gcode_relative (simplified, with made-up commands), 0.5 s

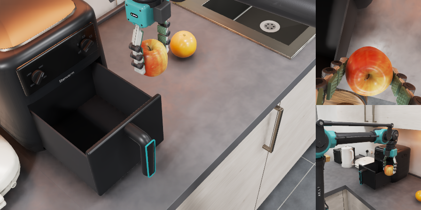R 746 -32 190, 0 0 -100, 9 -100 1, 72. Camera 222 472 819, 48 -47 -74, -73 -68 -5

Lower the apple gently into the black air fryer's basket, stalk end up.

G91 G1 X-24.8 Y109.8 Z17.8 A0.1 B-0.2 C-4.3 S68.3
